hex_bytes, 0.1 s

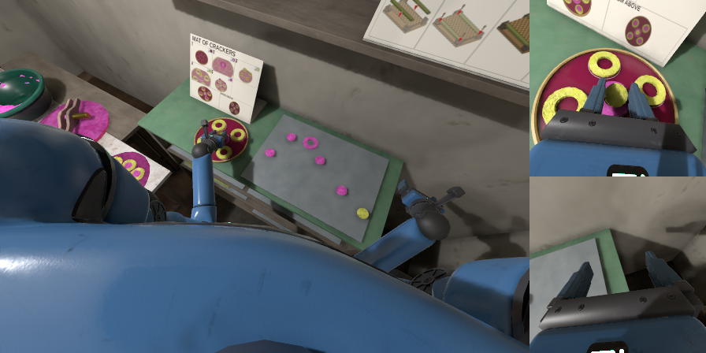R 550 612 221, 52 59 62, 77 0 -64, 94. L -222 719 566, 10 55 83, 99 0 -12, 42. Camera 772, 0 91 42, 100 0 0

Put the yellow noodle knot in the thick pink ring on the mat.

8008018008008008000007DD7FD81F8008008008FD
